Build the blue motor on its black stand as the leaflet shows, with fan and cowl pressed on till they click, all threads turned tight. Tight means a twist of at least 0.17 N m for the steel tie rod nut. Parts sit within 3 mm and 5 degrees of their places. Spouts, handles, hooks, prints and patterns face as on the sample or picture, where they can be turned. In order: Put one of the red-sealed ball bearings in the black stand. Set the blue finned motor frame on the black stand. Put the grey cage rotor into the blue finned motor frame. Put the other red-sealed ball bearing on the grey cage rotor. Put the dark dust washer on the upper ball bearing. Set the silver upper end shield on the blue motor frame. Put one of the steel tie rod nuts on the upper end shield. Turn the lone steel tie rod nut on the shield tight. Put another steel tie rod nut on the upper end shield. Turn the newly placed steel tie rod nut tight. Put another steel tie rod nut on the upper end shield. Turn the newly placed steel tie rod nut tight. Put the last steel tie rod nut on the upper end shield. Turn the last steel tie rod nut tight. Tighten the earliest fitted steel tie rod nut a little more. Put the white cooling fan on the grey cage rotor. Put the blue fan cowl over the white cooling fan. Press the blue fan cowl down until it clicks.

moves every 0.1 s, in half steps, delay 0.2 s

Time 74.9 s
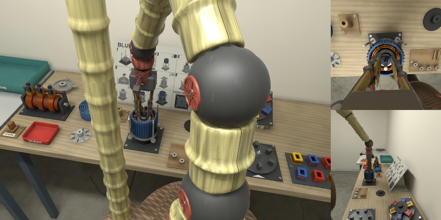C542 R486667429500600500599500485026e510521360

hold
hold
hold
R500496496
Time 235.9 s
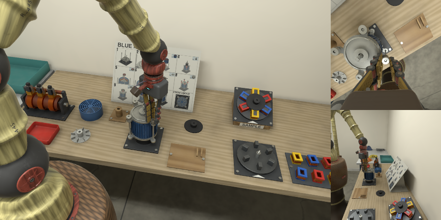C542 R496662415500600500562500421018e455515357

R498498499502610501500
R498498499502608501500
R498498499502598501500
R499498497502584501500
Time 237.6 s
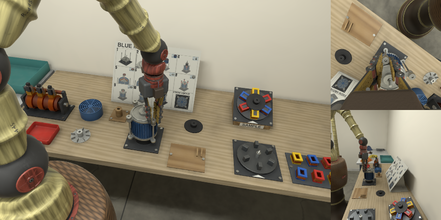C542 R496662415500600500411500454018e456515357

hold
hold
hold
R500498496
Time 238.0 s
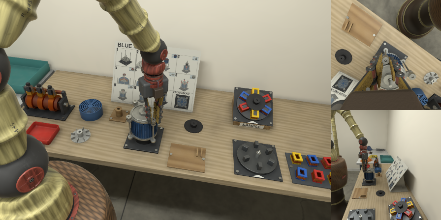C542 R496662415500600500411500454019e455515357

hold
R500492496
R499484497
R492474498502482501504
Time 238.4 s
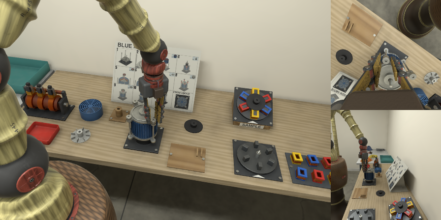C542 R496662415500600500411500455027e455514357

R481466501500450500500
R469468504500422500500
R456482506500408500500
R450494505500404500500
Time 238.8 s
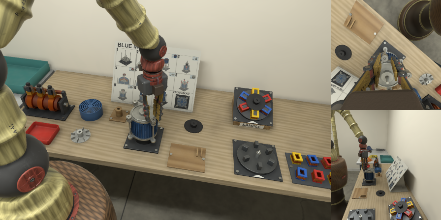C542 R494658415500600500418501442027e453513354

R447498506500404500500
R447498506499404502500
R447498506499404502500
R450500505500404500500
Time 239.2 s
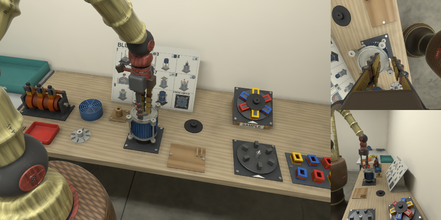C542 R483656417501600500479501402031e447511353

R455506503500406500500
R467514503500422500500
R484522500501448503500
R496522498501474503500
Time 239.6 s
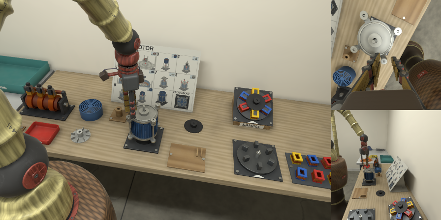C542 R473657419501600500544500410031e444511353

R500518496
R499510497
R499502497
hold
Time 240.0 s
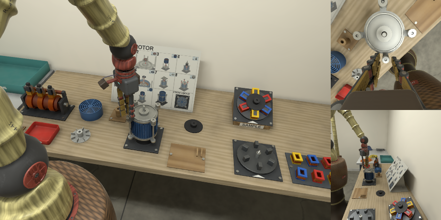C542 R472662419500600500559500419031e445512356

hold
hold
R501496498500500500477
hold
hold
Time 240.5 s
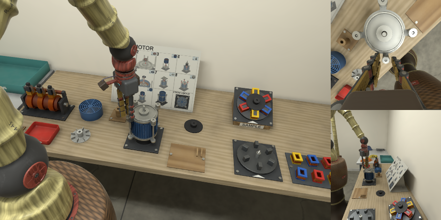C542 R472662419500600500559500419031e445512356

hold
hold
hold
hold
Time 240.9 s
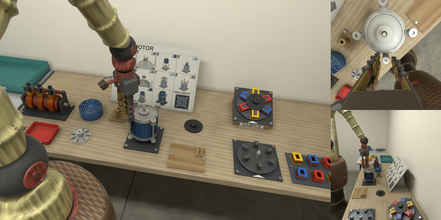C542 R472662419500600500559500419028e445512356

hold
hold
hold
R501498498500502500500
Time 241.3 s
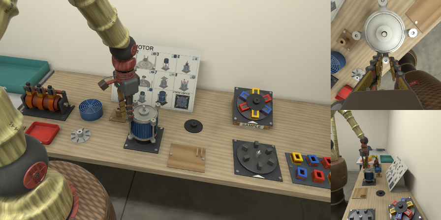C542 R472662419500600500559500419019e445512356

R501498498500518500500
R501498498500538500500
R501498498500548500500
R501498498500550500500
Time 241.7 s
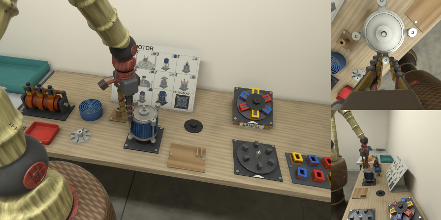C542 R472662419500600500552500415018e445512356

R501498498500550500500
R501498498500548500500
R502498496500532500500
hold
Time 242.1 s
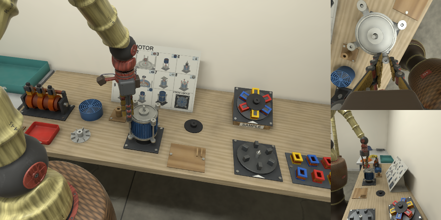C542 R472662419500600500521500402018e445513356

hold
hold
R502498496500502500510
R502498496500502500509
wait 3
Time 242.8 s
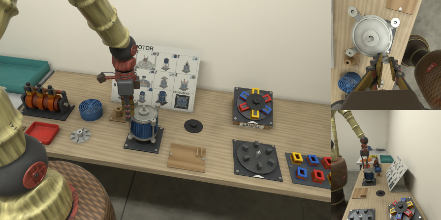C542 R472662419500600500512500401018e445512356

hold
R499496497
hold
R499490497
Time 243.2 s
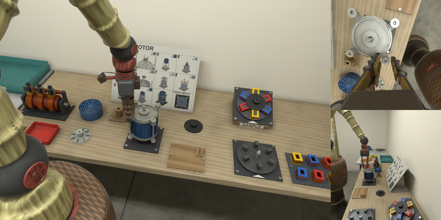C542 R472662419500600500511500401027e445513356

R499480497500498500500
R499462497502492501510
R499442497502482501500
R482428500500472500500
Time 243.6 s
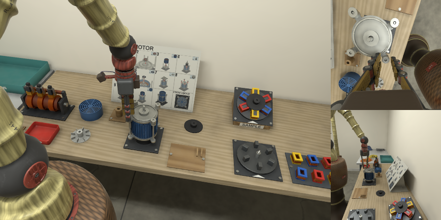C542 R472660419500600500512500401027e444511354

R452426506500462500500
R420444514498454499500
R399470519500452500500
R388492522500452500500
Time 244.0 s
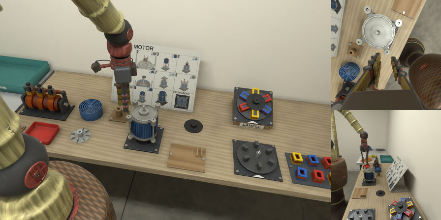C542 R466646420500600501533501406031e438506345

R384500522499452502500
R385506520499452502500
R388516519501452503500
R395536519501452503500
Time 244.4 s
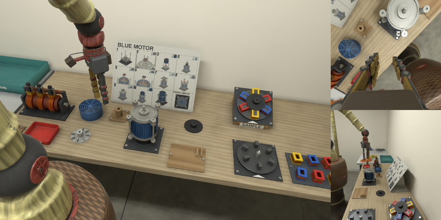C542 R443644425501600500563499422037e432506347

R405558517501452503500
R423580513501452503500
R444598511501452503500
R466606504501452503500
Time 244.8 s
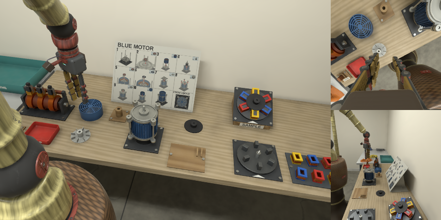C542 R424651428501600500583499444037e428509353

R484604500501456503500
R494590499501464503500
R499574497502476501500
R500554496502488501500
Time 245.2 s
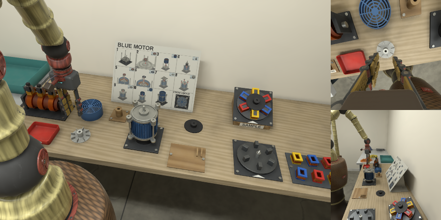C542 R416672430501600500596499474037e423518368

R502534496
R501516498502498501500
R502506496
hold
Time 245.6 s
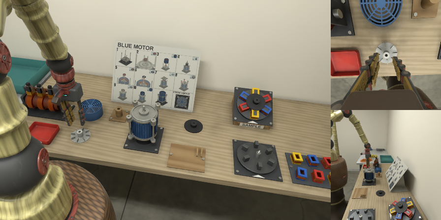C542 R416684430500600500599500485037e423525377

hold
hold
R501506498500512500500
R500516496500524500500
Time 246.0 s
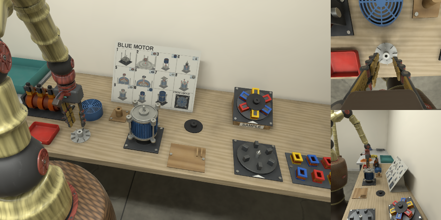C542 R416685430500600500599500485037e423525377

R501534494500540500500
R501542494500550500500
R503542495500536500500
R502532496
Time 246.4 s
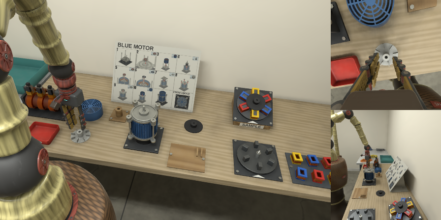C542 R416692430500600500592500461037e422529382

R502522496502502501500
R500514496502500501474
hold
hold
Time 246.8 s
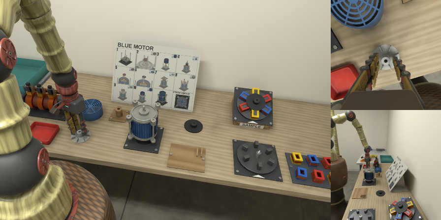C542 R416697429500600500589500455037e422533385

hold
R501498498
hold
hold
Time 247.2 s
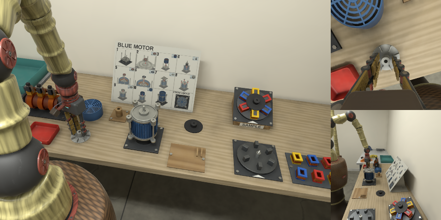C542 R416698429500600500589500455030e422533385

hold
hold
hold
hold
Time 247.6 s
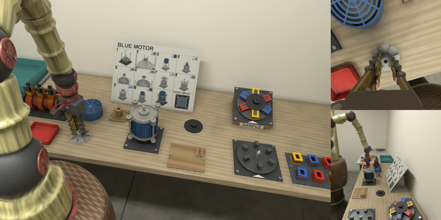C542 R416698429500600500589500455022e422533385

hold
R501486498
R501474498
R501452498
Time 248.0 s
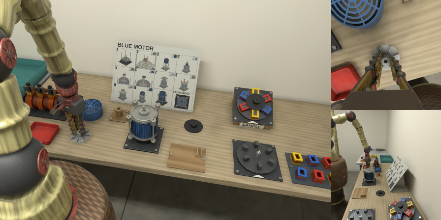C542 R416697429500600500589500455021e422533385

R500432496500498500500
R499410497500492500500
R500394496498484499500
R502386496498480499500
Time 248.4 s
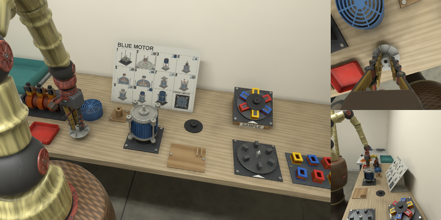C542 R416687430500600501590501456021e422527380

R504384497498478499500
R514386499500478500500
R528390499500478500500
R551402498498478499500
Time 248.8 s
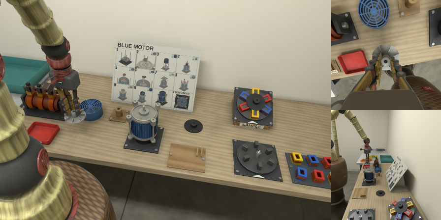C542 R417662429500600501596500471021e425513361

R572416497498478499500
R592440497498478499500
R606462497498480499500
R613482497499478497500
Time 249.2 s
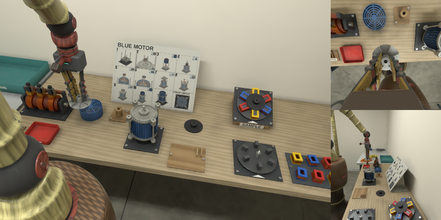C542 R430646429499600501599501486021e430507350

R615492498501478498500
R616496496501478498500
R616496496499478497500
R616498496500478496500
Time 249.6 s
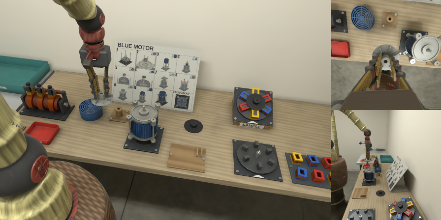C542 R452644429498600500600502501021e436507350

R615498498500478496500
R607500496499480497500
R593502495501482498500
R571512495501486498500
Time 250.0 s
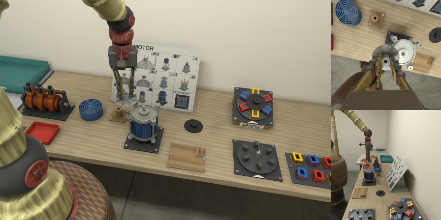C542 R475644429499600500599501516021e443509353

R549520497
R527522496499496497500
R512516499
R504508497501498498500
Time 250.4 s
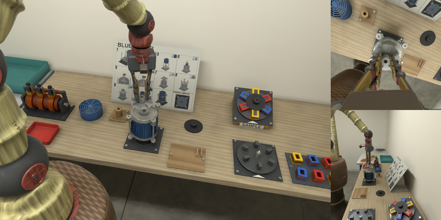C542 R486647429500600500597500523021e449511357

hold
hold
hold
hold
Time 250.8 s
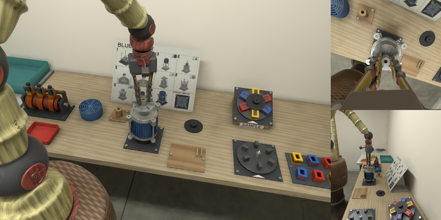C542 R486649429500600500597500524021e449511357

R502500501
R502504501
R500508500
R501508498
R499508497
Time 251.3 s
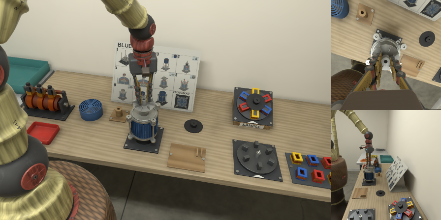C542 R486650430500600500597500524021e449512358

R500508496
R502510496
R501512498
R501508498
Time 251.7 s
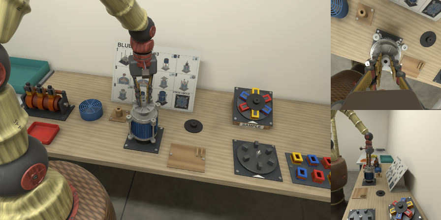C542 R486652429500600500597500524021e450513359

R501508498
R502508496502500501500
R500508496
R500510496
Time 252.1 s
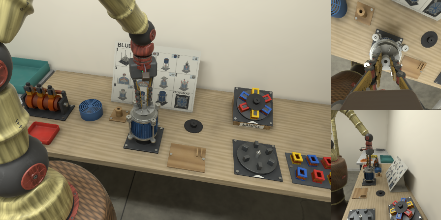C542 R486654430500600500597500524021e451514361

R500508496
R499508497
R500512496
R500516496
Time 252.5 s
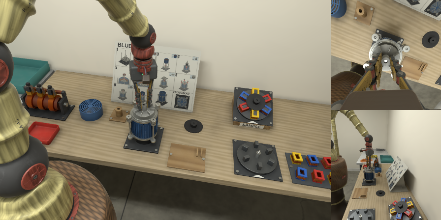C542 R486656429500600500597500524021e451514361

R500522496
R498526495
R499528493
R499532493
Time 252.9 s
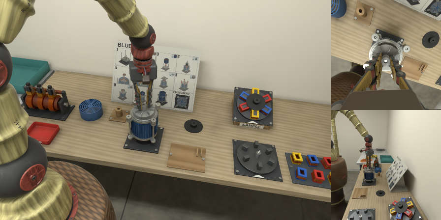C542 R486656430500600501597500524021e452515362

R499536493
R498536492
hold
hold
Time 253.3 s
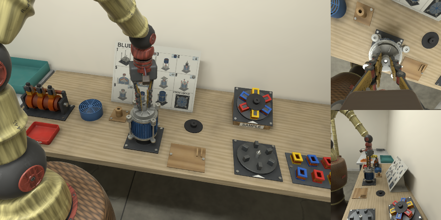C542 R486657430500600502597500524022e452515362

R498526492
R498518492
R499510493
R499500493
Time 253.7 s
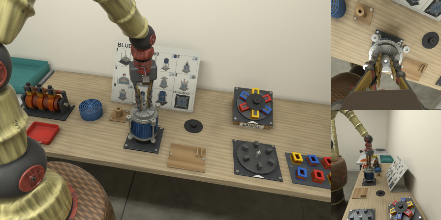C542 R486657430500600502597500524021e452515362

R499494493
R499490493
hold
R500488496
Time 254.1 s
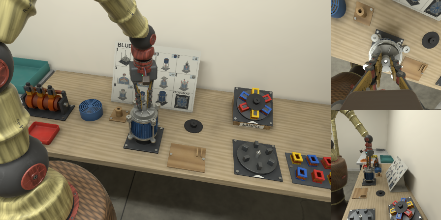C542 R486657430500600501597500524021e451514361

hold
hold
R500496496500500500500
hold
hold
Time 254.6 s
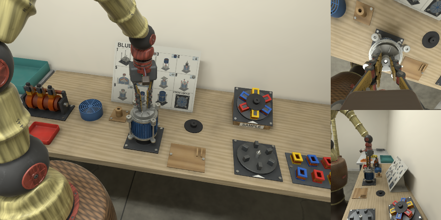C542 R486657429500600501597500524021e451514361

hold
R501498498500500500500
hold
hold
hold
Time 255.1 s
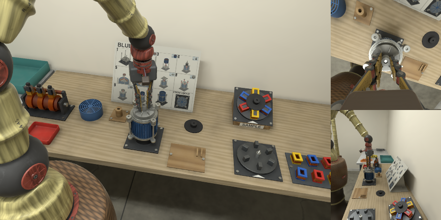C542 R486657429500600501597499524021e451514361

hold
R502498496500500500511
hold
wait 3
R499498497
